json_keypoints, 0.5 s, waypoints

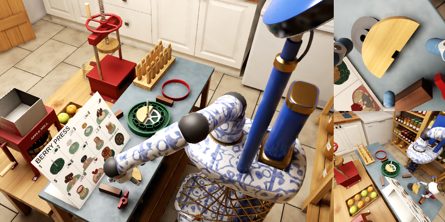R 384 332 72, 13 -40 -91, -28 86 -42, 100, tips 0 -58 147, 50 29 147, -50 29 147. Base. Camera -25 831 1164, 28 -62 -74, -91 -42 1
{"arm": {"points": [368.9, 380.2, 181.4, 400.9, 280.7, 97.5, 367.7, 384.2, 47.4], "thumb": [0.0, -58.1, 146.8], "index": [50.1, 29.0, 146.7], "middle": [-50.0, 28.8, 146.9]}, "base": [0.0, 0.0, 0.000]}

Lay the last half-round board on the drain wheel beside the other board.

{"arm": {"points": [370.9, 371.3, 161.7, 401.7, 274.2, 76.8, 370.4, 371.4, 29.1], "thumb": [0.0, -51.1, 146.8], "index": [45.6, 26.5, 146.7], "middle": [-45.4, 26.3, 146.9]}, "base": [0.1, 0.1, 0.000]}
